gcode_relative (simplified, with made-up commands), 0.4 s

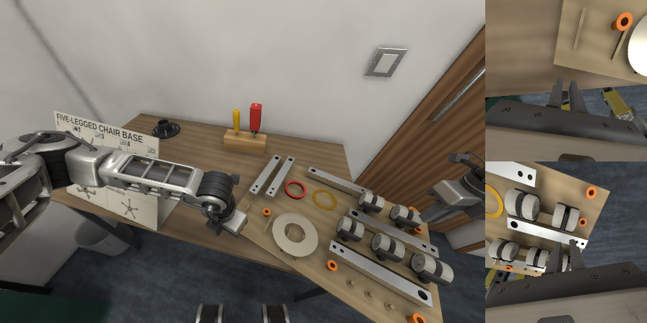R 305 -480 133, -2 0 -100, -4 -100 0, 14. L 305 44 61, 6 -4 -100, -54 -84 0, 14. Base. Head 0 46. Camera 120 0 528, 69 0 -72, 0 -100 0

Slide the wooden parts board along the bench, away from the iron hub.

T1 G91 G1 X15.9 Y-3.1 Z3.5 A0.0 B-0.5 C-3.3 S14.3
T2 G91 G1 X0.0 Y0.5 Z0.0
M100 (base) 0.3 0.1 0.0
